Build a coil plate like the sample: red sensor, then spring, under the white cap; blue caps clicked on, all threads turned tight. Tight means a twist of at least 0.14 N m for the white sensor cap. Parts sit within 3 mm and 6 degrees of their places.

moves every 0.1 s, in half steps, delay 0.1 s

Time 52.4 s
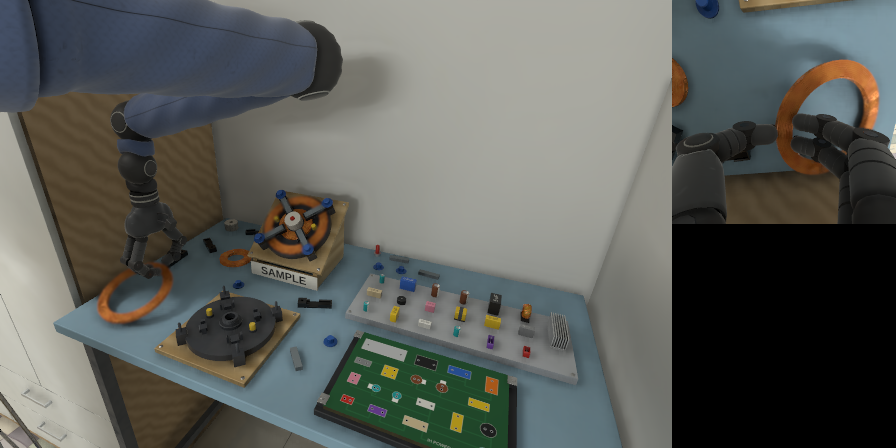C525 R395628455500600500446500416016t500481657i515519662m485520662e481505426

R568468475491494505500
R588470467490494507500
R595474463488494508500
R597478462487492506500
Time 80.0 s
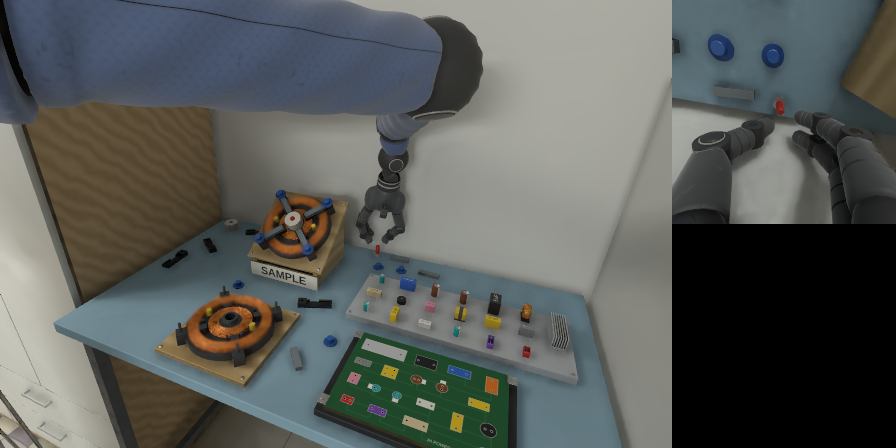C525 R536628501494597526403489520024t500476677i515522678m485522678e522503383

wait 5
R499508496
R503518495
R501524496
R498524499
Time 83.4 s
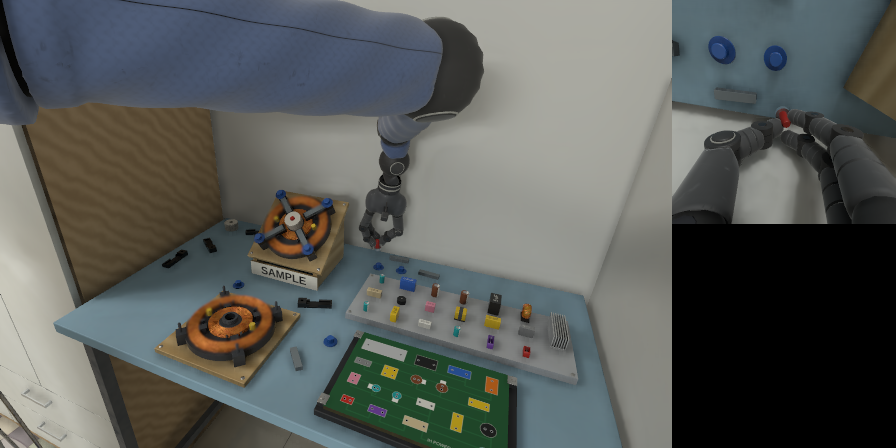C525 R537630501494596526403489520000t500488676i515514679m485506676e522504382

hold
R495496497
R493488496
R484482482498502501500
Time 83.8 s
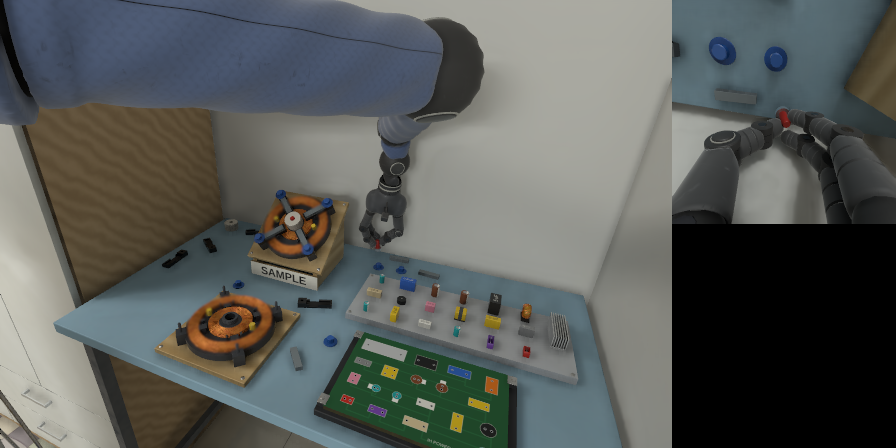C525 R537630500494597526403489520000t500488676i515514679m485506676e522503382

R473480458
R466480433498504501500
R463480415497504503500e549496395
R464480404497504505500e549492388
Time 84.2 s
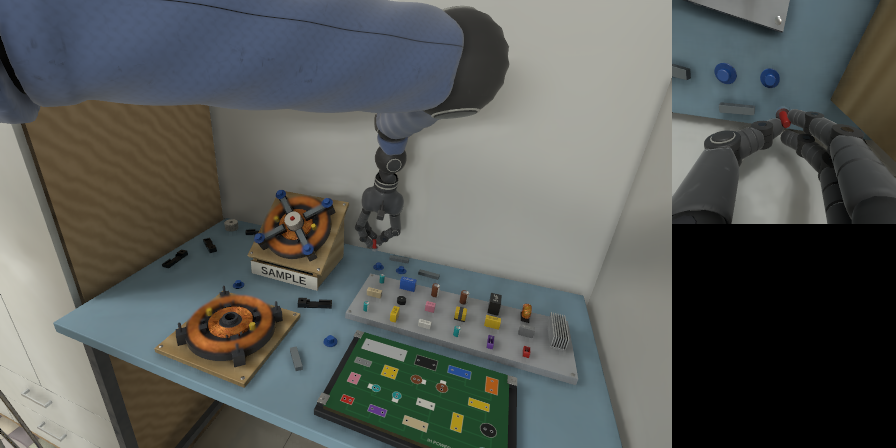C525 R533625492495597525403489522000t500488676i515514679m485506676e528501373

R468484401497504505500
R467486399495504505500
R466488402495504505500
R462488403495504505500e531502383
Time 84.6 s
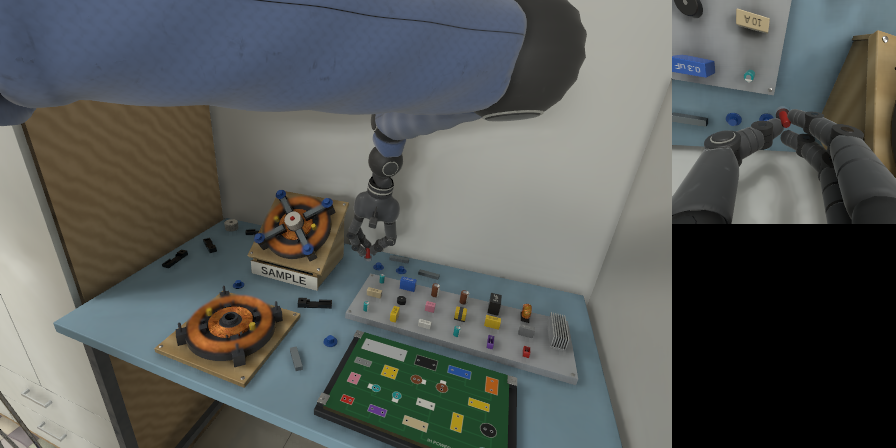C525 R526621471493597524404487526000t500488676i515514679m485506676e536497354

R458490404495504504500e526498387
R449490408495504504500e522504386
R441490411495504505500e518504389
R431492420495504505500e514506396
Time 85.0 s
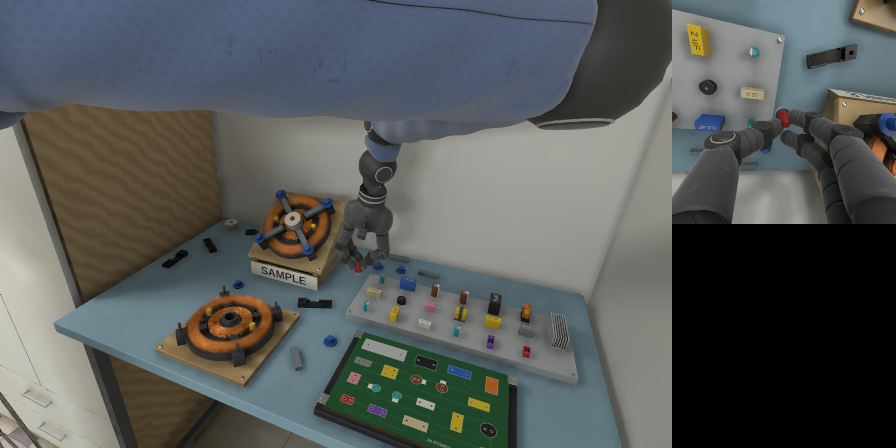C525 R518619450492597523405486529000t500488676i515514679m485506676e540496336

R422490431495504505500e510506410
R410494440495504505500t500504499i500492497e507510423
R405492450495504505500
R399498458495504505500
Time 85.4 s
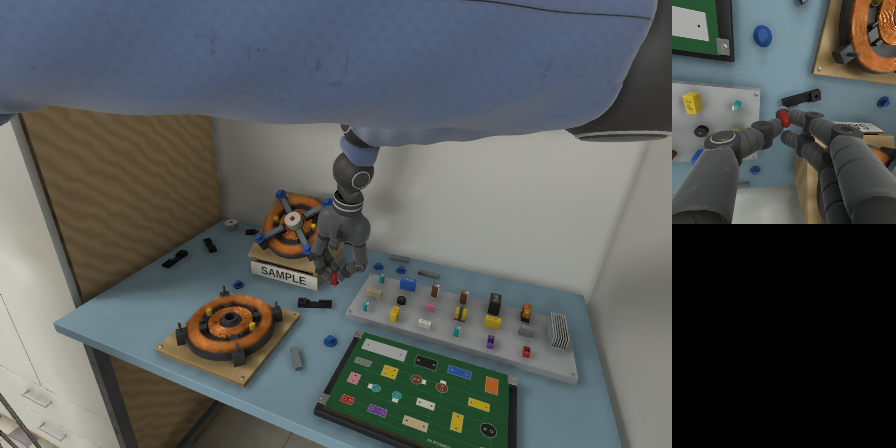C525 R503616434490597521407483533000t500488676i515514679m485506676e542495326

R400494468
R394496472495504504500
R393498474495504505500e504510463
R395500476497504505500e503508466
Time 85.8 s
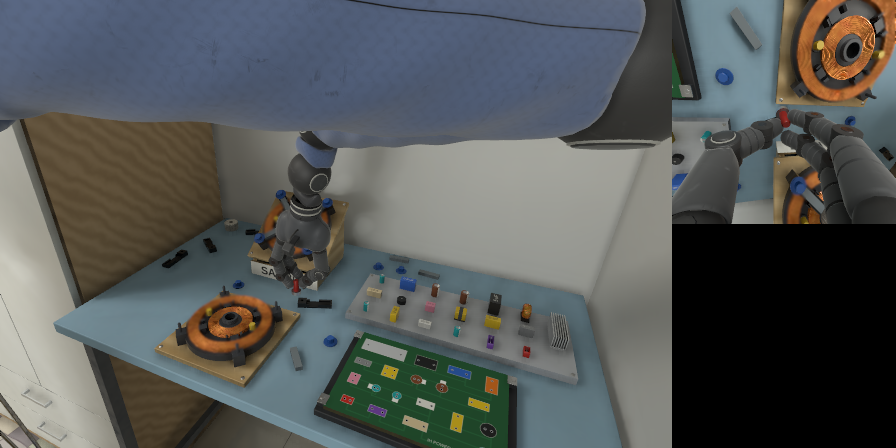C525 R481615425488597520408482536000t500488676i515514679m485506676e541497329

R395502476497504505500
R401506472
R408510468497502503500
R429518470497504503500
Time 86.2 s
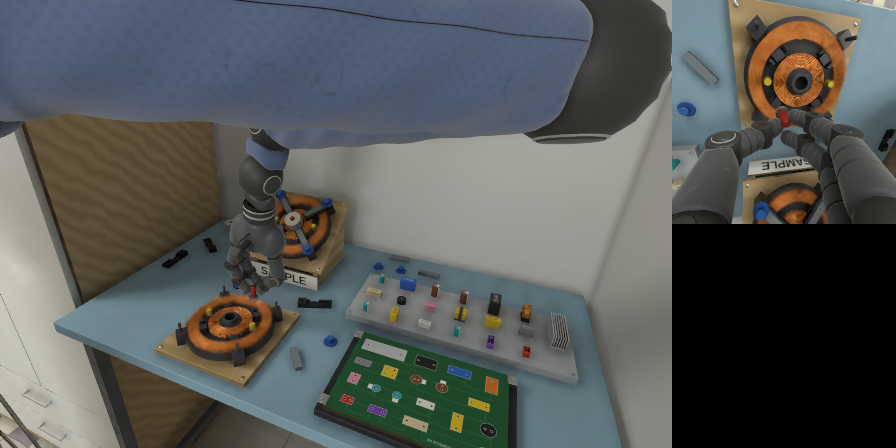C525 R460615419486597519410480539000t500488676i515514679m485506676e540499339

R460524482
R481526491499500502500
R493520496
R496512499
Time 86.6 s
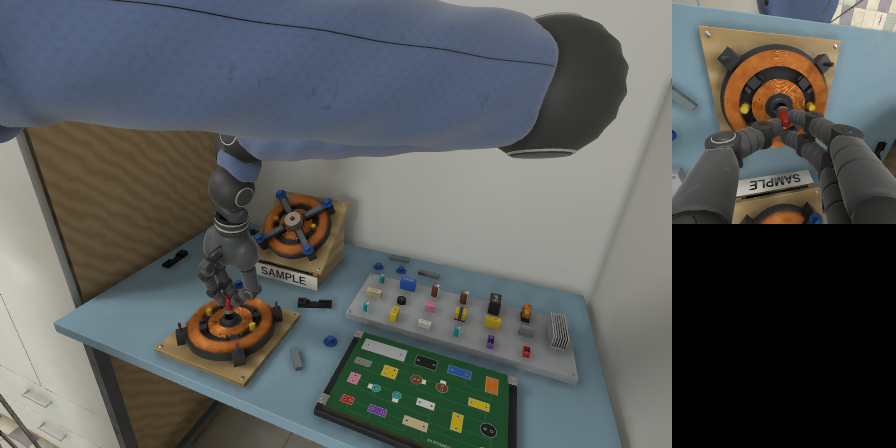C525 R450620415485597518411479540000t500488676i515514679m485506676e538504344

hold
hold
hold
hold
R496502501
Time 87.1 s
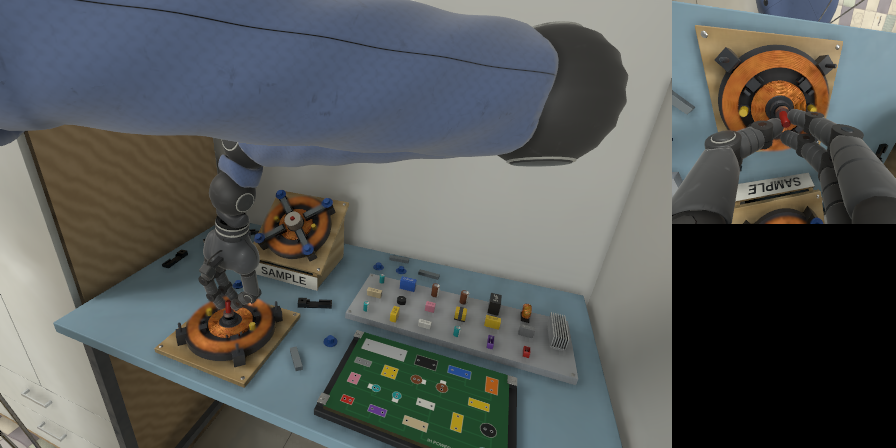C525 R450621414485597518411478540000t500488676i515514679m485506676e538505343

hold
R495502504
hold
R496502501
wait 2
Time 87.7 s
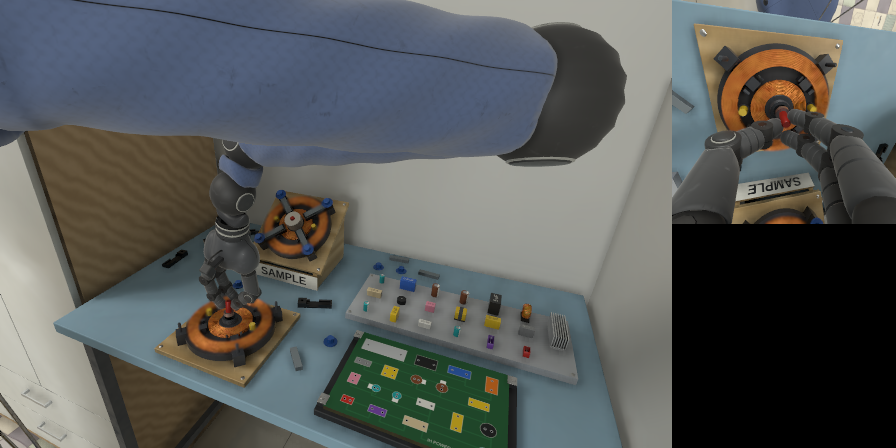C525 R450621415485597518411478540000t500488676i515514679m485506676e538505343

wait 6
R494502502
R494504502498500499500e514494425
hold
R497502503498500499500
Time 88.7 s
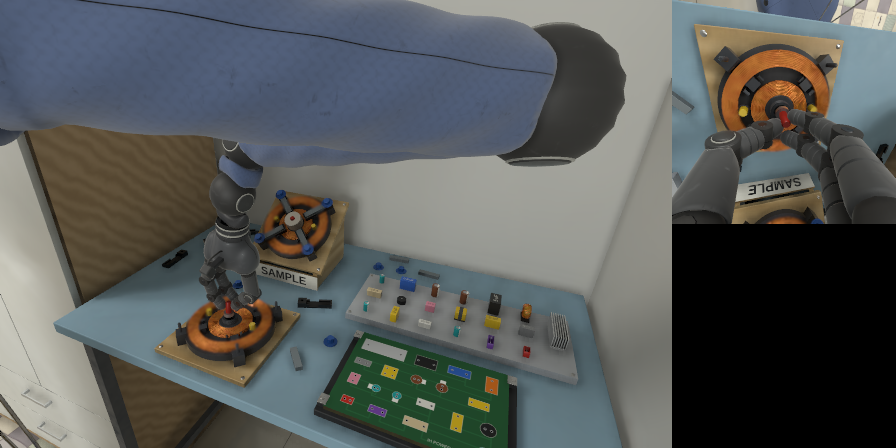C525 R450622415485597518411479540000t500488676i515514679m485506676e538505344

R496506501
R496506501
R496508501
R497506503
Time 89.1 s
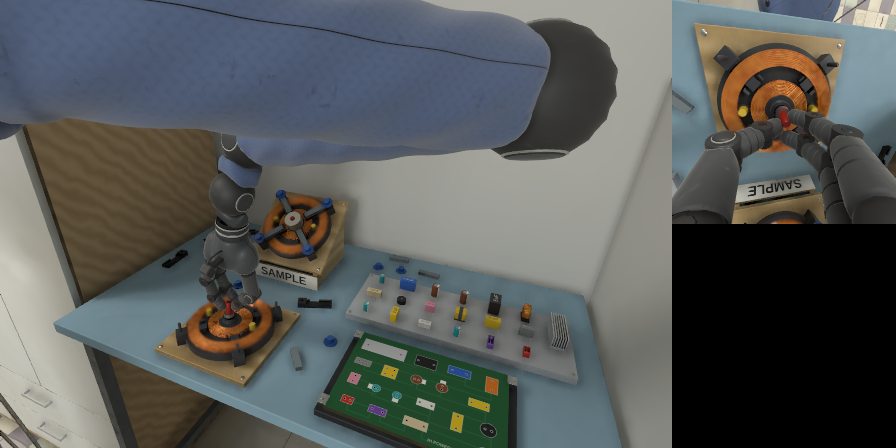C525 R450622415485598517411480540000t500488676i515514679m485506676e538505346

R497506503504500499500
R496506499509500495500
R495508495511498495500
R493508496509498495500
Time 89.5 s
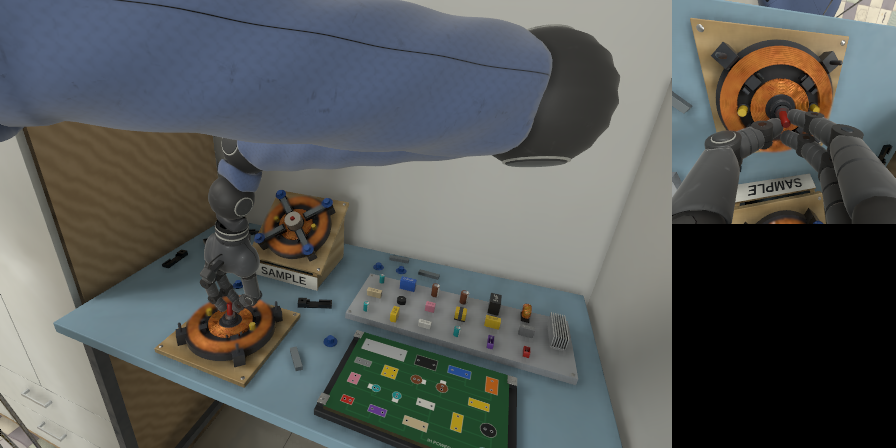C525 R450623415487597520411480540000t500488676i515514679m485506676e538506344

R493512498507500496500
R493514498508500498500
R493510498506500498500
R496498499500500500500
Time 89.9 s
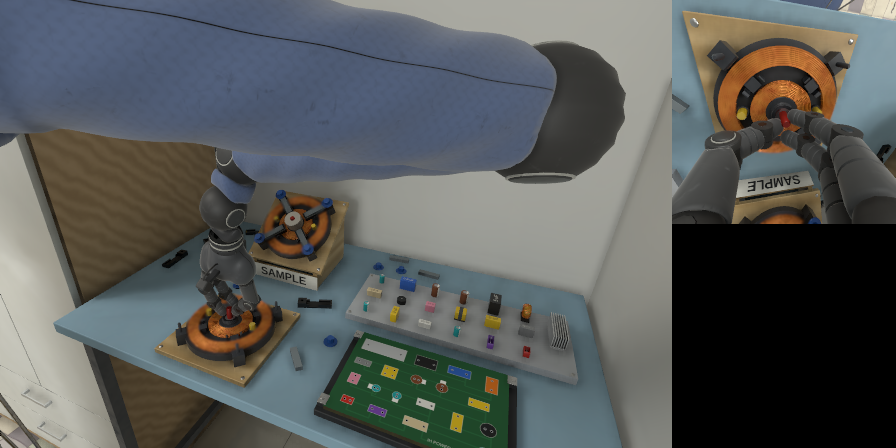C525 R450625414489596526410480538000t500488676i515514679m485506676e538509341

R494498502496500501500
Rt500503499i500491496
hold
hold
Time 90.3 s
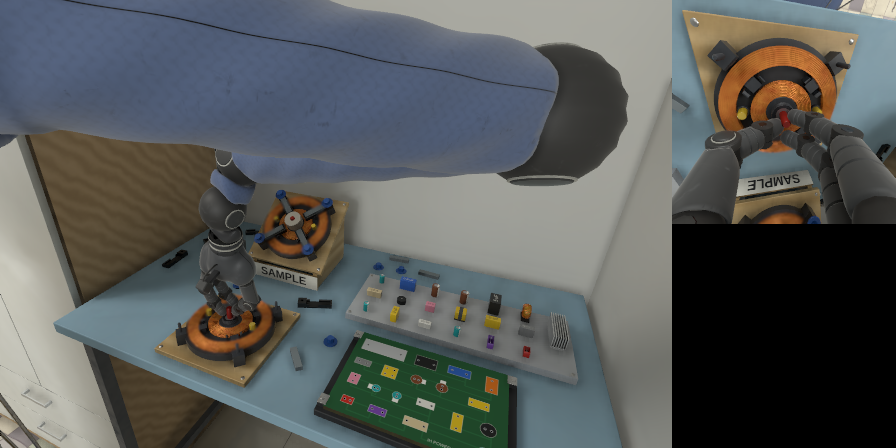C525 R450625414489596526410480538000t500488676i515514678m485506676e538509341

hold
R494500502498500501500i500494498
Rt500501499i500498499
Rt500499500i500501500m500501500
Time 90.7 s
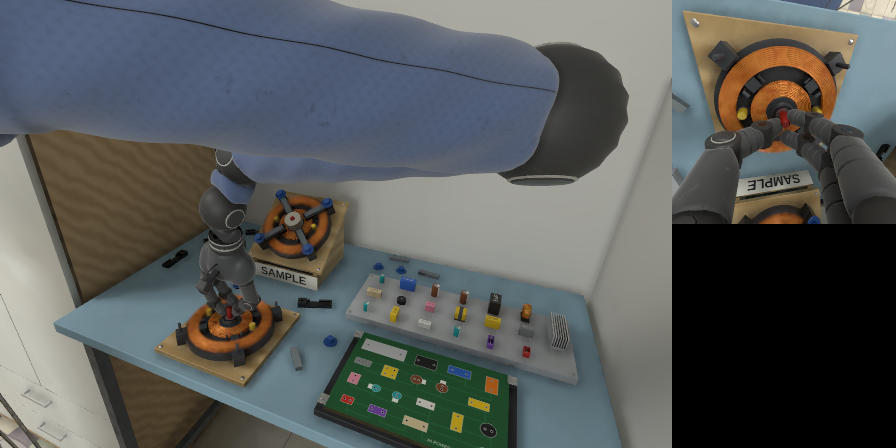C525 R450625414489596526410480538000t500487677i515513678m485506676e538509341

Rt500498500i500502500m500502500
Rt500497500i500503500m500504500
Rt500496500i500504500m500505500
Rt500494500i500505500m500509501
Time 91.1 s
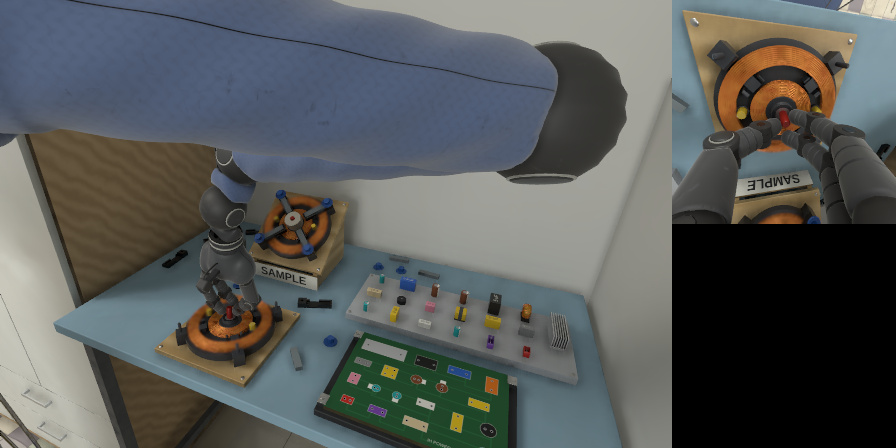C525 R450625415489596526410480538004t500485677i515516678m485508676e538509341

Ri500502500m500508502
Rm500506502
Rm500504501
hold
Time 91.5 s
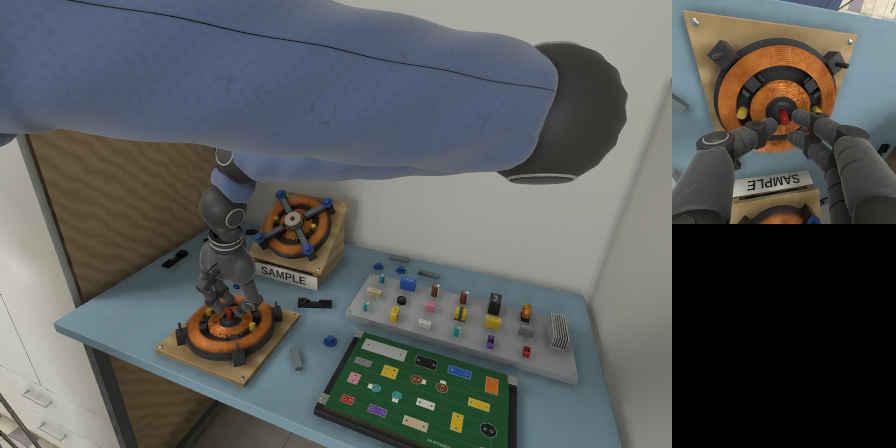C525 R450625415489596526410480538016t500480677i515519678m485517678e538509341

R494496502
R494486502
R496478499
R496476499
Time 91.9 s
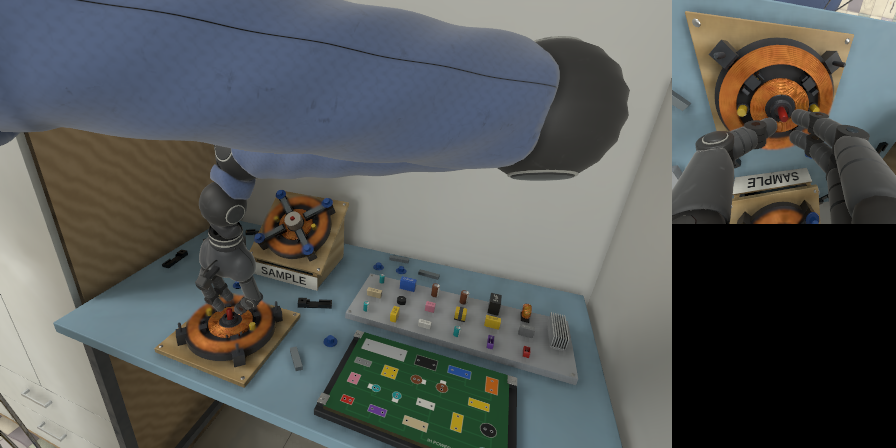C525 R450623415489596526410480538017t500479677i515519678m485519678e538508341

R494480502
R494486502
R494494502
hold
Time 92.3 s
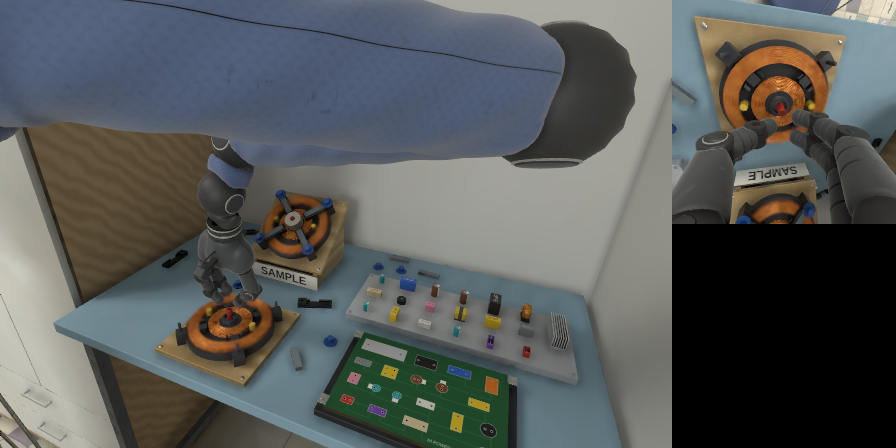C525 R450619414489596526410480538017t500479677i515519678m485519678e539505341

hold
R494500514498506501500t500497500i500503500m500503500
R488496532496512499500t500494500i500506500m500506500
R478494560495520497500
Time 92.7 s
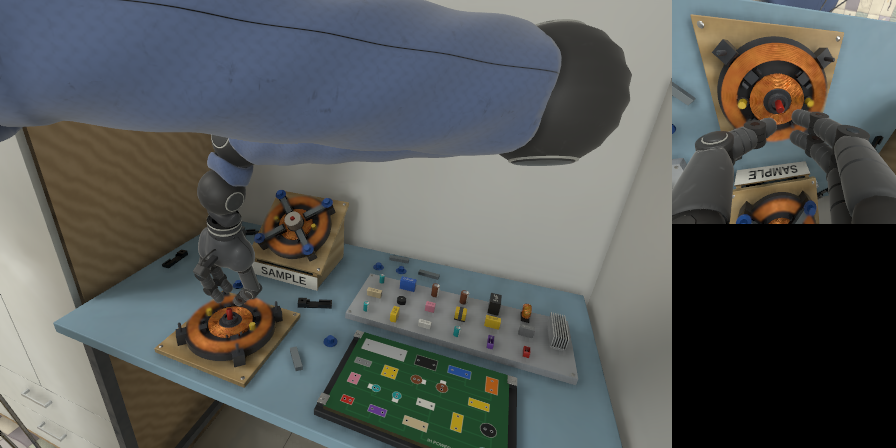C525 R449618416490596526411480540020t500478677i515520678m485520678e538505343

R466494585495530495500e492490538
R458492595493534496500e483484557
R457490597493536496500e478488556
R459492597493538496500e479492550
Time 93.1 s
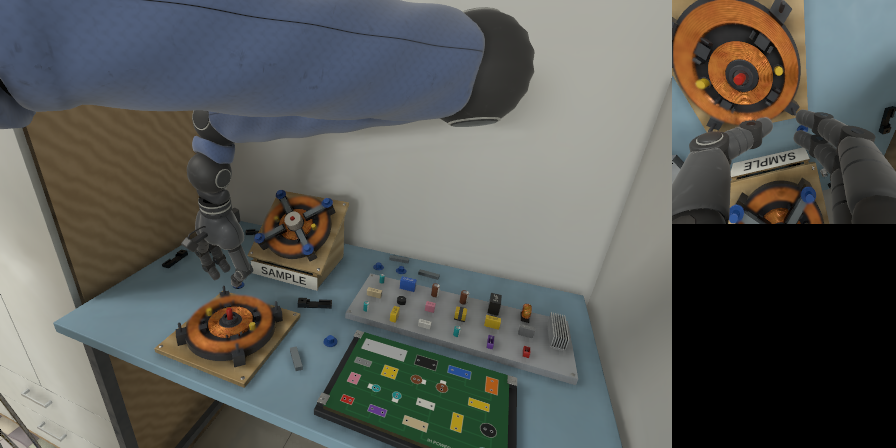C525 R443616434497597523421484560029t500473677i515525678m485525678e530502368

R461492598493538498500e478492541
R469494602493536498500e478476540
R478496604493536498500e477456538
R490496605493538498500e484462525
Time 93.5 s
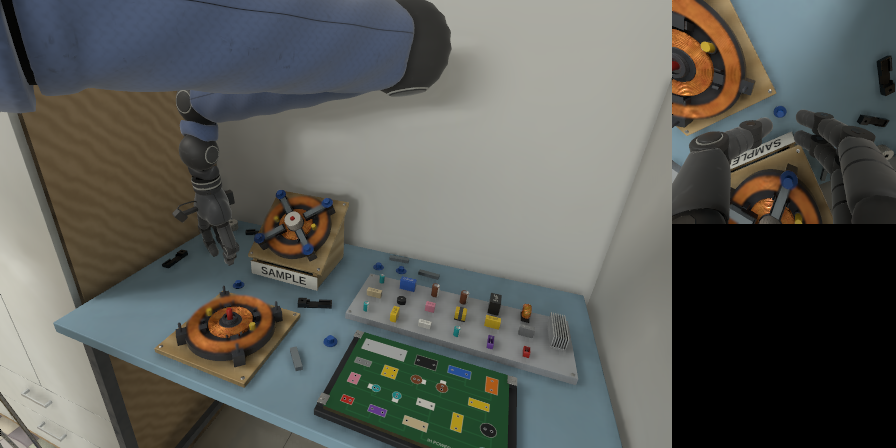C525 R436615456504598517441489580029t500473677i515525678m485525678e515498394

R500496604494538500500e485456519
R513500604494538500500e492464509
R522500606494538502500e500486500
R528506604494538502500e503508497
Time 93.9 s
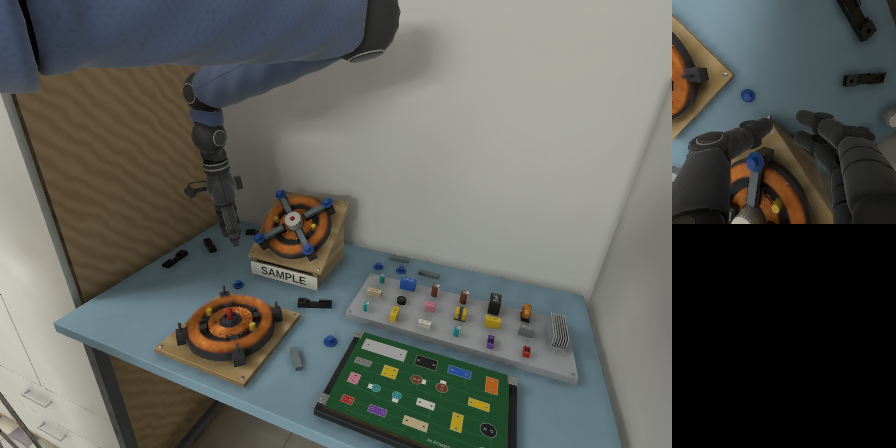C525 R437614478508599509466494594029t500473677i515525678m485525678e500489411

R532508605494536502500e504516499
R531522603494536502500e497526505
R528528598496536501500
R517544574498526501500
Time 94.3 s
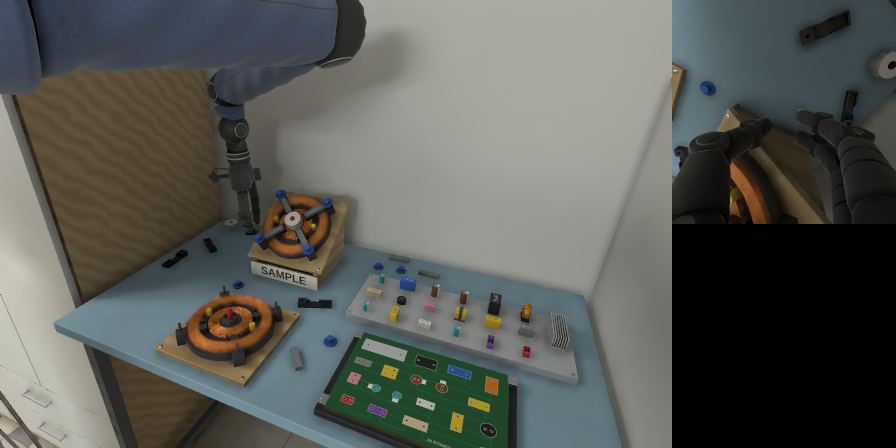C525 R444617501507600501494499600029t500473677i515525678m485525678e489492421

R507552546500516500500e506508498
R501558518e520506488
R498548507e536514473
R498538499502500499500
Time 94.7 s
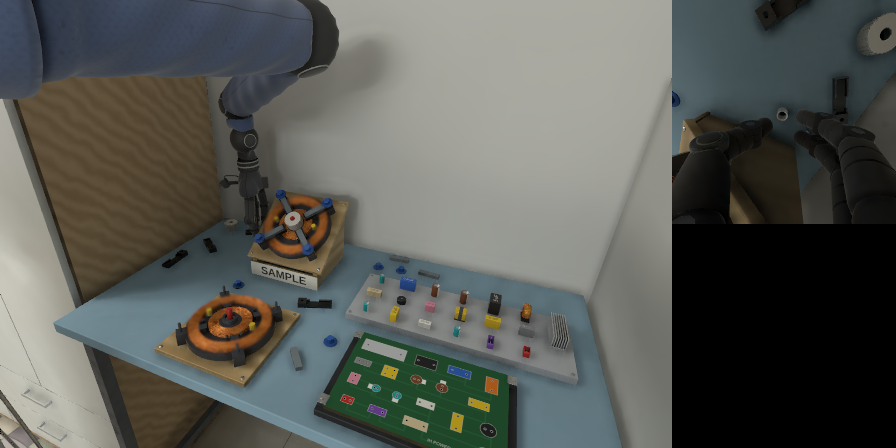C525 R446627510506600499505501600029t500473677i515525678m485525678e479496428

R500522500
R498512501
hold
hold
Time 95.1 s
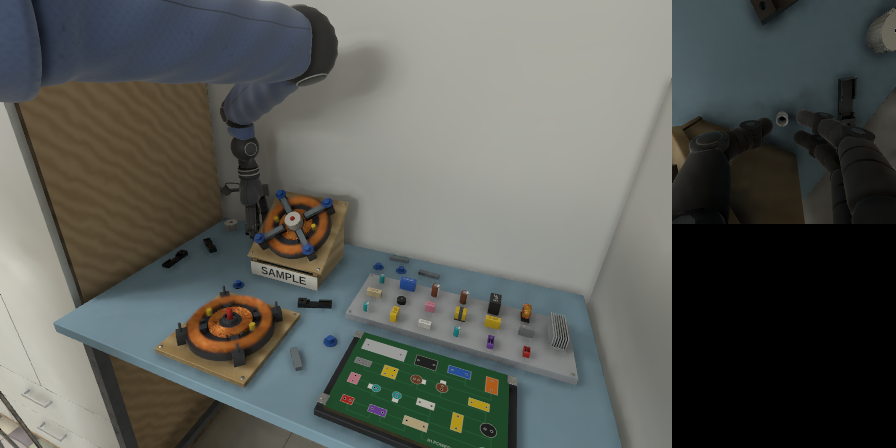C525 R446631510506600500505500600029t500473677i515525678m485525678e479500428

R498502499
hold
hold
hold
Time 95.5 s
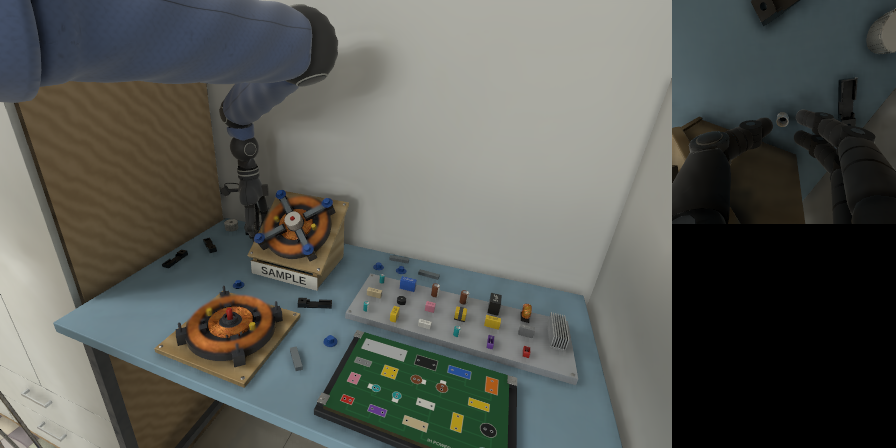C525 R446631509506600500505500600029t500473677i515525678m485525678e479500428

hold
hold
hold
R500502500
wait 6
R501510498
R502520493
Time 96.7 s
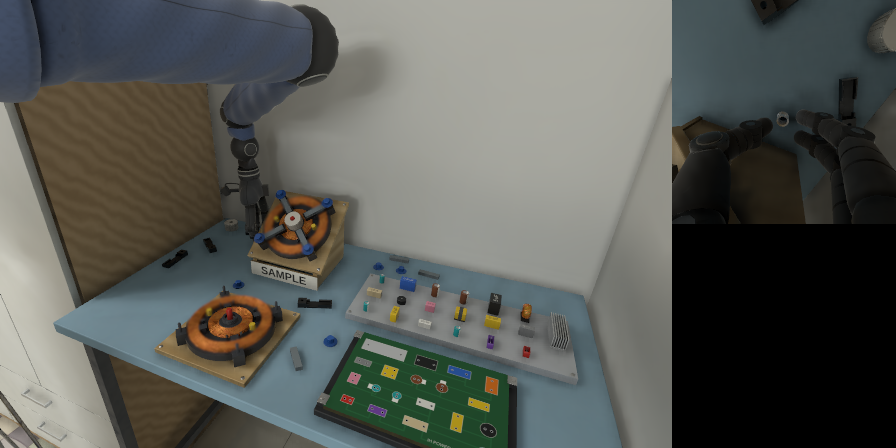C525 R446631509506600500505500600029t500473677i515525678m485525678e479500428

R502526493
R499526498
R499522502
R499514502
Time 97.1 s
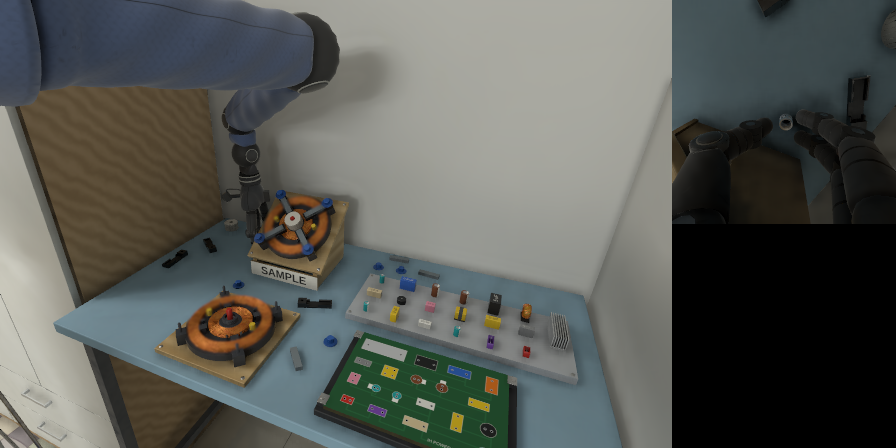C525 R447636508506600500505500600029t500473677i515525678m485525678e479503427

R498508501
hold
hold
hold
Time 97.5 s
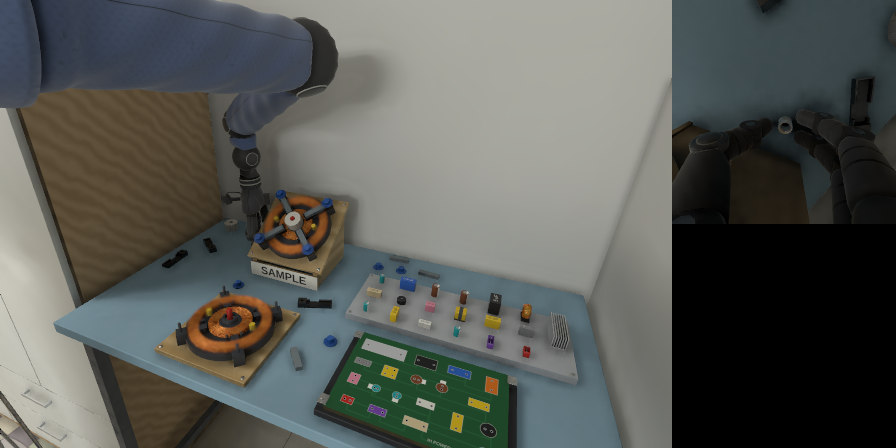C525 R447637508506600500505500600029t500473677i515525678m485525678e479504427

Rt500505500i500494500m500495500
hold
Rt500505500i500494500m500495500
Rt500505500i500494500m500494500
Rt500505500i500494500m500495500
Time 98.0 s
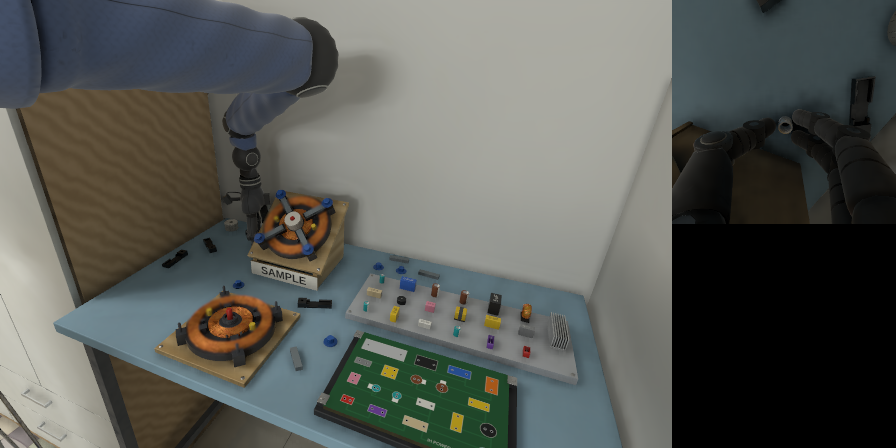C525 R447637508506600500505500600020t500478677i515520678m485520678e479504427

Rt500505500i500494500m500494500
Rt500505500i500494500m500494500
Rt500501500i500494500m500498500
Rt500503499i500497499m500498499
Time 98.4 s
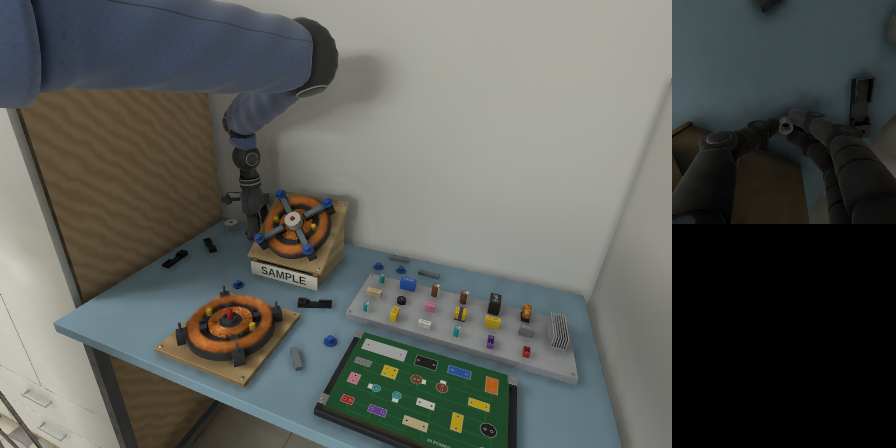C525 R447637508506600500505500600009t500483677i515514679m485515679e479504427

Rt500506497i500496498m500496498
R498500501t500507497m500496498
R498492501t500507497i500496498m500495498
R498484501t500506498i500495498
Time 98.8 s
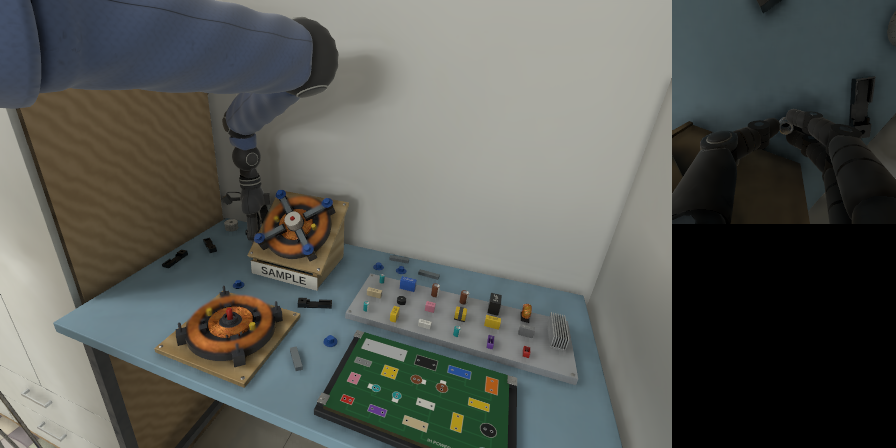C525 R447637508506600500505500600007t500484677i515513679m485514678e479504427

R498480501
R498484501
hold
Rt500506498
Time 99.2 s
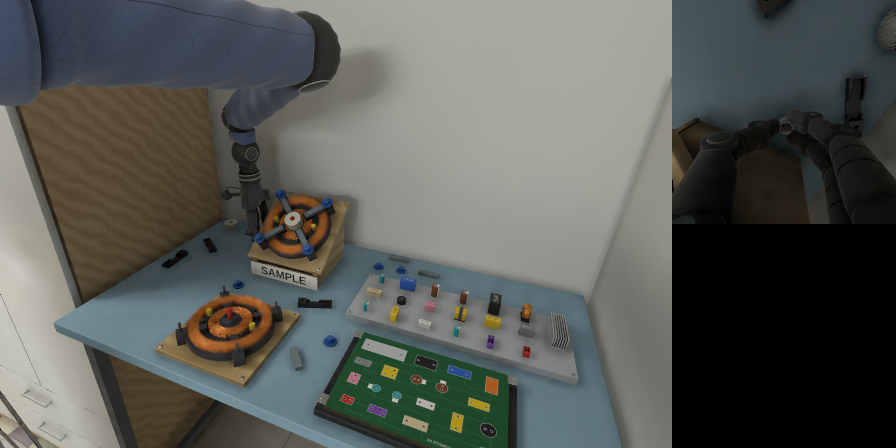C525 R447633508506600500505500600007t500484676i515512679m485514678e480502427

hold
hold
R498486501t500507498i500494498
R498470501
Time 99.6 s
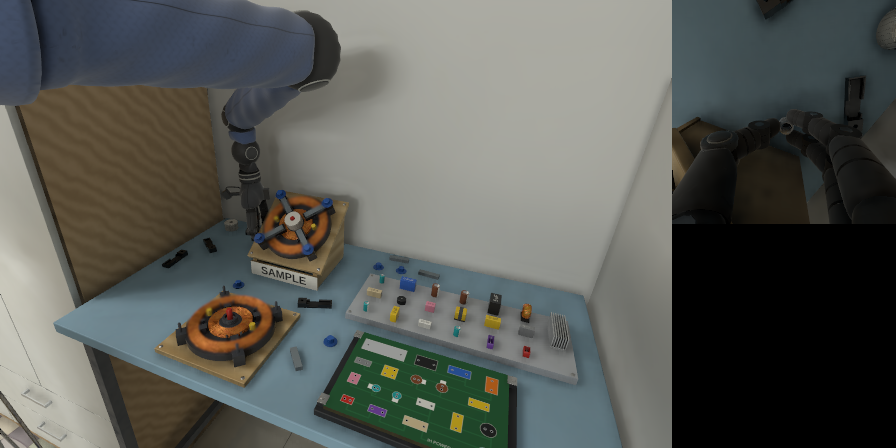C525 R447633508506600500505500600007t500484677i515513679m485514678e480502427

R499452496499498498500e553458466
R496442487498494501500
R490442463500484500500
R484454436500472500500
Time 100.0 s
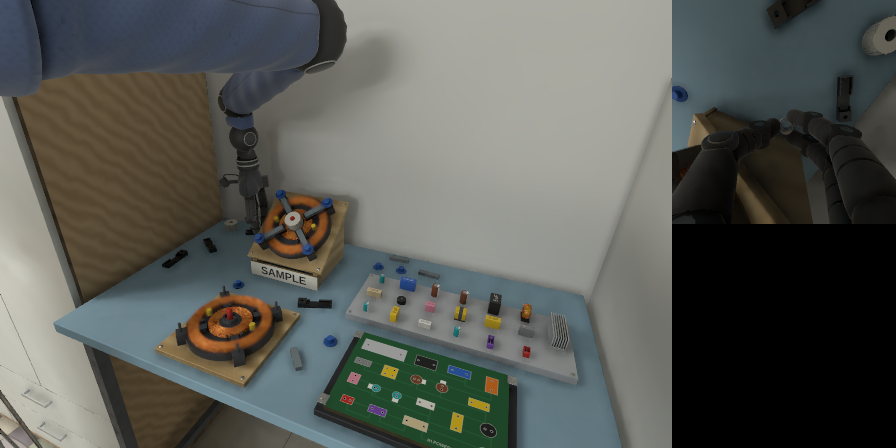C525 R447622506506600500501500600007t500484677i515513679m485514678e482494426

R478468421500466500500e593458424
R472478416498464501500e585464426
R468486416498462501500e584474424
R466492416499462502500e582478423
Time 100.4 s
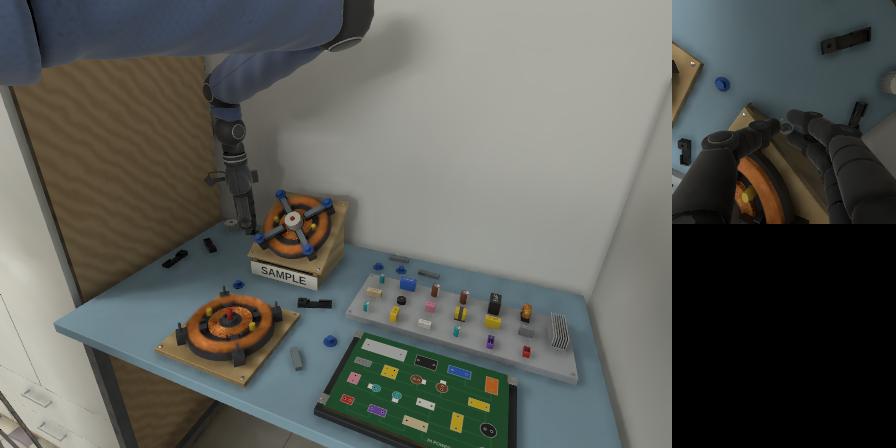C525 R442615489507600503476499597007t500484677i515513679m485514678e492485419

R470492417499462502500
R476496415498462501500
R482496416498462501500
R489498416498464501500e581488413
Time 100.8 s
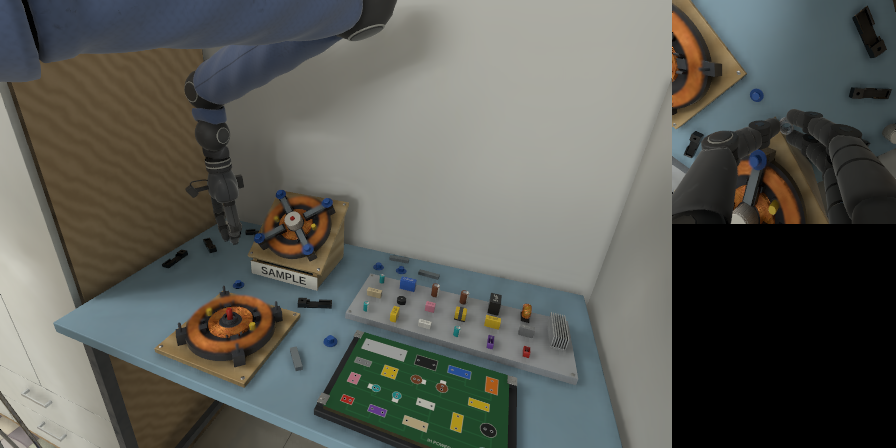C525 R437613471505600505449498586007t500484677i515513679m485514678e499481412

R495500416499464502500e582484406
R502502418499462502500
R510504418498462501500
R516502418496464501500
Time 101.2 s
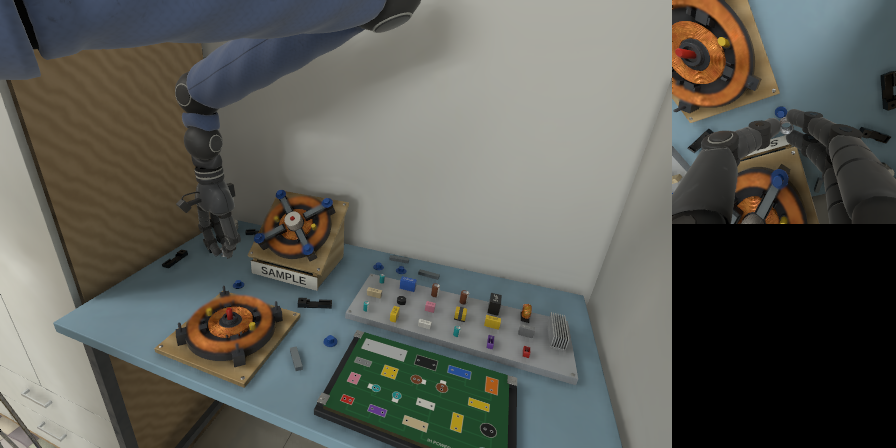C525 R436613452503600507427497569007t500484677i515513679m485514678e506478403

R522504417496464501500
R527506418499462502500e594498363
R529508419499462502500e589500360
R531510418498464501500e588506355
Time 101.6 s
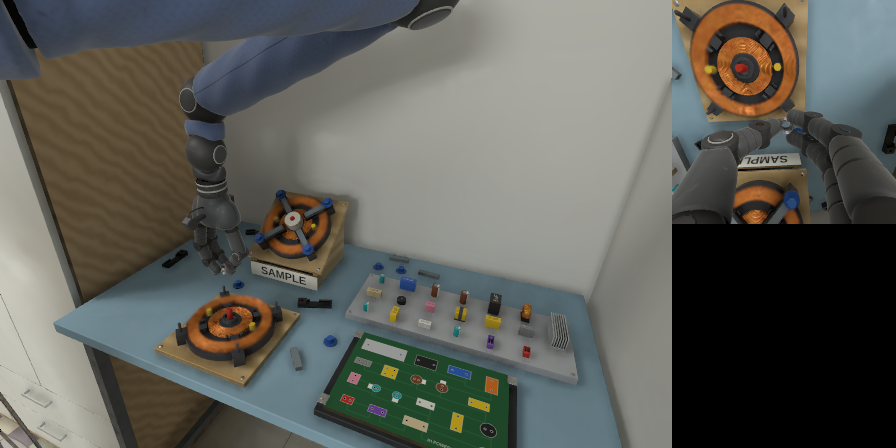C525 R442614434500600507411497546007t500484677i515513679m485514678e516477391

R527512420498466501500e581512354
R522514425498466501500e580512350
R515516442498472501500
R507518459498480501500
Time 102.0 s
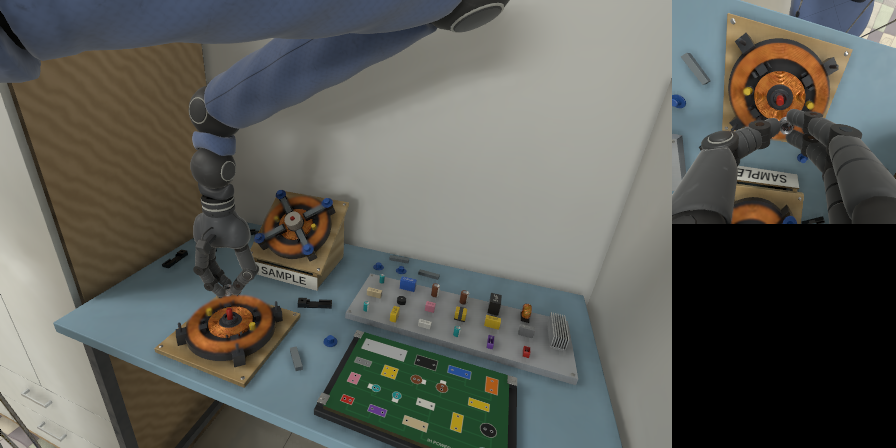C525 R448616417498600507402497521007t500484677i515513679m485514678e525477376

R500518479
R498514494
R498508501
hold
